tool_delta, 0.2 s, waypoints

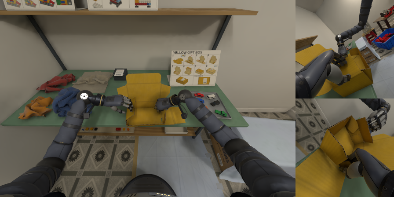R 85 555 426, -7 93 37, -99 -2 -13, 0, tips 16 40 123, 22 53 126, 4 50 125, -12 48 121, -27 48 109. L -121 463 352, 49 87 8, -87 50 -5, 36, tips 14 -21 124, 21 -72 125, 4 -73 125, -13 -73 122, -28 -75 110. Base. Head 0 46. Camera 576, 0 71 70, 100 0 0

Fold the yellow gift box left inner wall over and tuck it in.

R506498515501502499500t504532483i497479490m501492495r500498499l499500499 L499504502499498494508t501504500i499493500m500496500r500496500l500496500 B500500500
